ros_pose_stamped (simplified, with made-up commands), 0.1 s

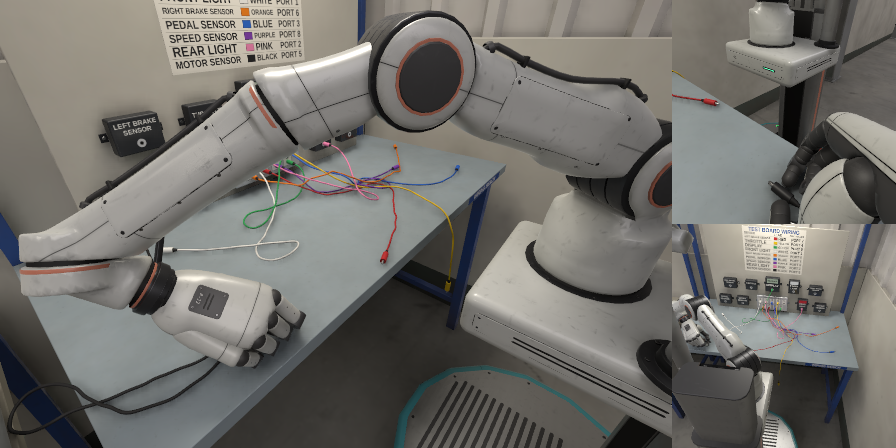R 433 366 -2, 20 -48 -86, -92 -39 0, 8, tips 25 45 154, 25 87 156, 9 62 106, -14 57 94, -30 55 84. Base. Camera 86 584 422, 57 -64 -52, -76 -65 -2
pose: {position: {x: 0.4331, y: 0.3659, z: -0.0016}, orientation: {x: 0.803, y: -0.533, z: 0.222, w: 0.149}}
gripper: {position: 0.0077}
thumb: {thumb_x: 0.0251, thumb_y: 0.0453, thumb_z: 0.1544}
index: {index_x: 0.0250, index_y: 0.0868, index_z: 0.1564}
middle: {middle_x: 0.0090, middle_y: 0.0619, middle_z: 0.1055}
ring: {ring_x: -0.0140, ring_y: 0.0568, ring_z: 0.0940}
little: {little_x: -0.0305, little_y: 0.0554, little_z: 0.0842}
base: {forward: 0.0000, left: 0.0000, turn_left: 0.000}

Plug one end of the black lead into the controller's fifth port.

pose: {position: {x: 0.4329, y: 0.3656, z: -0.0020}, orientation: {x: 0.803, y: -0.533, z: 0.222, w: 0.150}}
gripper: {position: 0.0037}
thumb: {thumb_x: 0.0240, thumb_y: 0.0477, thumb_z: 0.1543}
index: {index_x: 0.0251, index_y: 0.0818, index_z: 0.1564}
middle: {middle_x: 0.0089, middle_y: 0.0620, middle_z: 0.1057}
ring: {ring_x: -0.0141, ring_y: 0.0573, ring_z: 0.0937}
little: {little_x: -0.0301, little_y: 0.0554, little_z: 0.0842}
base: {forward: 0.0000, left: 0.0001, turn_left: 0.000}
